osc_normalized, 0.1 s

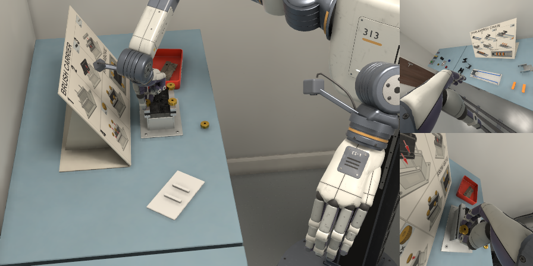R 210 -605 957, 0 0 -100, -94 -34 0, 21, tips 15 27 125, 24 62 125, 6 62 125, -10 40 66, -21 39 60. L 629 68 1285, 0 0 -100, -100 0 0, 96, tips 15 12 123, 21 -106 124, 4 -106 125, -13 -107 122, -28 -104 102. Camera 1237 217 1998, -63 -40 -66, -52 85 -1

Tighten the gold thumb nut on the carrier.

[0.000, 0.000, 0.000, 0.000, 0.000, 0.000, 0.93, 0.000, 0.013, 0.000, -0.006, -0.009, -0.001, 0.000, -0.010, -0.001, 0.000, 0.000, -0.006, 0.000, 0.000, 0.000, 0.000, 0.000, 0.000, 0.000, 0.000, 0.000, -1.00, 0.000, 0.000, 0.000, 0.000, 0.000, 0.000, 0.000, 0.000, 0.000, 0.000, 0.000, 0.000, 0.000, 0.000, 0.000]
